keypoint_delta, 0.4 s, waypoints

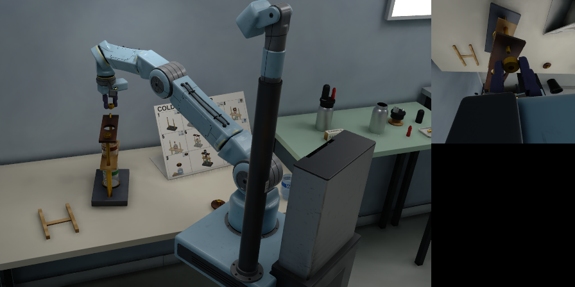R -343 831 1739, 1 100 1, 81 -2 59, 25. Base. Camera 1159, 3 49 87, 100 -6 0

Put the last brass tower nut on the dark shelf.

R499503500520500515480501486 B500500500
